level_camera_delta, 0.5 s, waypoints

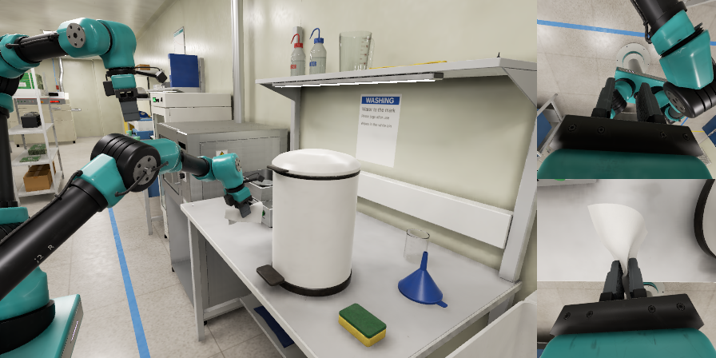R -88 407 1019, 26 94 21, 63 0 -77, 11. L -370 53 823, 9 99 5, 44 0 -90, 35. Camera 539, 0 27 96, 100 0 0

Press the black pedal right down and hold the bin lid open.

R480389447498500502495 L470616511507496489465
